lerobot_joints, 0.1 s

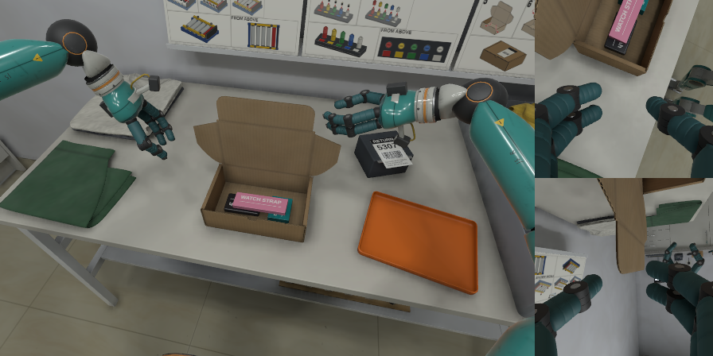R joints 95 70 -50 74 -40 62 33, 643 -153 1098, 24 89 -39, -97 26 0, 40, tips 0 -29 146, 12 28 147, -12 28 147. L joints 122 77 -84 88 -53 79 -123, 548 200 1029, 1 -43 -90, -94 -32 14, 40, tips 0 29 146, 12 -28 147, -12 -28 147. Torso joints 404. Base. Camera 124 -123 1477, 64 14 -76, 21 -98 -1
{"right_j1.pos": 95.1, "right_j2.pos": 70.1, "right_j3.pos": -49.9, "right_j4.pos": 74.0, "right_j5.pos": -40.4, "right_j6.pos": 61.7, "right_j7.pos": 33.1, "right_grip.pos": 31, "right_thumb_x.pos": 0.0, "right_thumb_y.pos": -28.6, "right_thumb_z.pos": 145.7, "right_index_x.pos": 11.5, "right_index_y.pos": 27.9, "right_index_z.pos": 146.7, "right_middle_x.pos": -11.5, "right_middle_y.pos": 28.4, "right_middle_z.pos": 146.8, "left_j1.pos": 122.2, "left_j2.pos": 77.4, "left_j3.pos": -84.3, "left_j4.pos": 87.8, "left_j5.pos": -53.1, "left_j6.pos": 78.7, "left_j7.pos": -123.5, "left_grip.pos": 32, "left_thumb_x.pos": 0.0, "left_thumb_y.pos": 29.1, "left_thumb_z.pos": 145.7, "left_index_x.pos": 11.5, "left_index_y.pos": -27.9, "left_index_z.pos": 146.7, "left_middle_x.pos": -11.5, "left_middle_y.pos": -27.7, "left_middle_z.pos": 146.7, "t1.pos": 403.9, "forward.pos": 0.0, "left.pos": 0.0, "turn_left.pos": 0.0}

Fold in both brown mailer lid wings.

{"right_j1.pos": 95.2, "right_j2.pos": 69.6, "right_j3.pos": -50.0, "right_j4.pos": 73.7, "right_j5.pos": -40.6, "right_j6.pos": 61.6, "right_j7.pos": 33.0, "right_grip.pos": 31, "right_thumb_x.pos": 0.0, "right_thumb_y.pos": -28.6, "right_thumb_z.pos": 145.4, "right_index_x.pos": 11.5, "right_index_y.pos": 27.3, "right_index_z.pos": 146.7, "right_middle_x.pos": -11.5, "right_middle_y.pos": 27.3, "right_middle_z.pos": 146.9, "left_j1.pos": 122.2, "left_j2.pos": 77.4, "left_j3.pos": -84.3, "left_j4.pos": 87.9, "left_j5.pos": -53.1, "left_j6.pos": 78.7, "left_j7.pos": -123.4, "left_grip.pos": 32, "left_thumb_x.pos": 0.0, "left_thumb_y.pos": 29.2, "left_thumb_z.pos": 145.6, "left_index_x.pos": 11.5, "left_index_y.pos": -28.1, "left_index_z.pos": 146.7, "left_middle_x.pos": -11.5, "left_middle_y.pos": -27.4, "left_middle_z.pos": 146.6, "t1.pos": 403.8, "forward.pos": 0.1, "left.pos": 0.2, "turn_left.pos": 0.0}
